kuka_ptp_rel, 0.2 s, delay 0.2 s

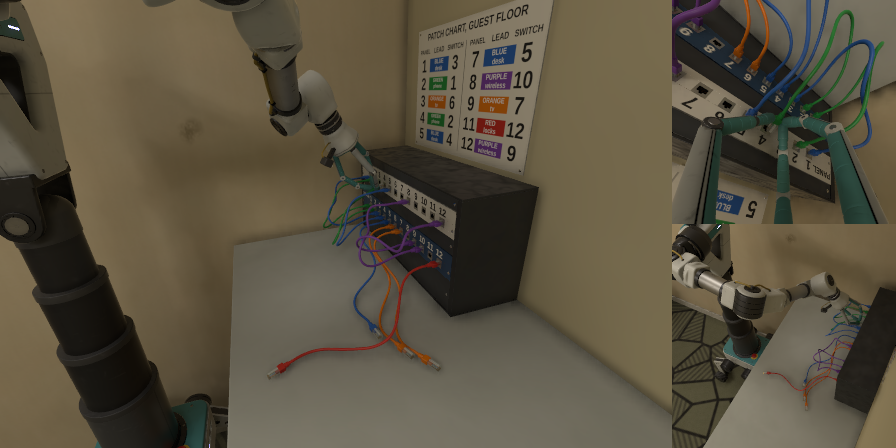R joints 97 13 -125 96 50 -46 5, 696 91 1008, 54 19 -82, -24 97 7, 7, tips 0 -21 199, 4 1 200, -4 1 200. Torso joints 492. Base. Camera 395 -685 1262, 22 89 -40, 96 -27 -6

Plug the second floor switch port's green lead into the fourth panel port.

PTP_REL {A1 -0.08, A2 0.16, A3 -0.04, A4 0.04, A5 -0.16, A6 0.06, A7 0.00}
GRIP(15.3)
SET_thumb({thumb_x 0.0, thumb_y 2.6, thumb_z -1.0})
SET_index({index_x -3.3, index_y -1.9, index_z -1.9})
SET_middle({middle_x 2.9, middle_y -1.0, middle_z -2.4})
